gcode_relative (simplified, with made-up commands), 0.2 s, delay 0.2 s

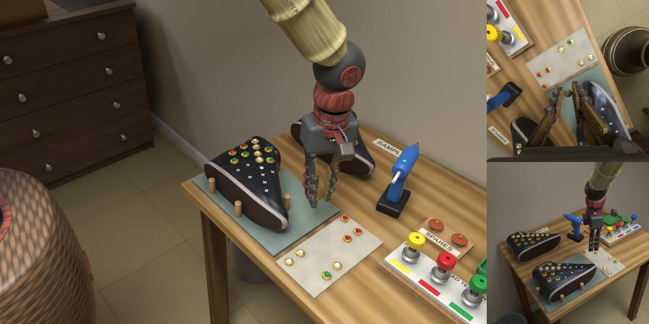R 654 -117 123, 1 0 -100, -96 29 0, 19. Camera 226 -577 694, 38 68 -63, 88 -48 0

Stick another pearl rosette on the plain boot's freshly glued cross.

G91 G1 X-12.5 Y50.7 Z0.2 A0.3 B0.2 C1.1 S14.9
